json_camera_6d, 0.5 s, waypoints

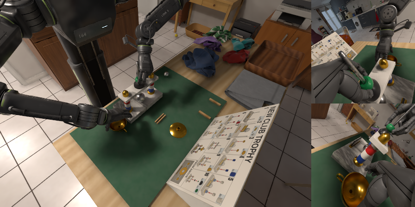R -174 83 658, -3 61 79, 67 -58 47, 81, tips 13 -17 100, 18 95 101, 3 96 102, -11 96 98, -24 93 82. L -76 -112 658, -29 65 71, -31 -76 57, 28, tips 13 -18 104, 20 -58 106, 6 -58 105, -8 -36 47, -18 -35 42. Base. Camera 657, 3 -61 -79
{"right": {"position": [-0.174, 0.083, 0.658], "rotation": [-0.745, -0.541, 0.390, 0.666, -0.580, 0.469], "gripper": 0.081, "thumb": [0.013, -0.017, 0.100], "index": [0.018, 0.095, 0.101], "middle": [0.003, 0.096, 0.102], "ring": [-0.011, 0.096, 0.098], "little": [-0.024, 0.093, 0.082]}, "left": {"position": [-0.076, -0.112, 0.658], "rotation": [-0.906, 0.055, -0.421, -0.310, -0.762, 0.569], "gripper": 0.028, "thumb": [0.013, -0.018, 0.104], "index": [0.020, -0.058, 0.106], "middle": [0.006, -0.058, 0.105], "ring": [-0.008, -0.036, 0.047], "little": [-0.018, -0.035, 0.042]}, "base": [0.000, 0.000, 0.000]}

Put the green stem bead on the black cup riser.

{"right": {"position": [-0.176, 0.099, 0.677], "rotation": [-0.751, -0.537, 0.385, 0.660, -0.585, 0.472], "gripper": 0.081, "thumb": [0.013, -0.010, 0.104], "index": [0.018, 0.089, 0.105], "middle": [0.003, 0.086, 0.105], "ring": [-0.011, 0.087, 0.102], "little": [-0.024, 0.085, 0.087]}, "left": {"position": [-0.077, -0.112, 0.658], "rotation": [-0.905, 0.054, -0.421, -0.310, -0.763, 0.568], "gripper": 0.042, "thumb": [0.012, -0.011, 0.104], "index": [0.020, -0.067, 0.106], "middle": [0.006, -0.067, 0.105], "ring": [-0.009, -0.036, 0.049], "little": [-0.018, -0.034, 0.043]}, "base": [0.000, 0.000, 0.000]}
